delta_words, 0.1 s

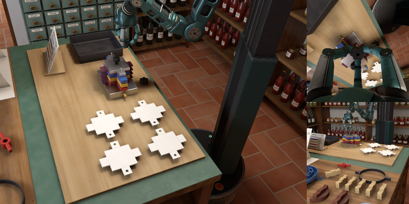R -81 674 1173, 0 100 0, 72 0 -69, 29, tips 0 -22 152, 20 11 151, -20 11 151. Base. Camera 856, 4 65 76, 100 -6 0

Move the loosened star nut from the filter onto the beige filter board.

R right 26 down 41 away 11 ccw 5 close 15t500511495i487492493m514492493 B500500500
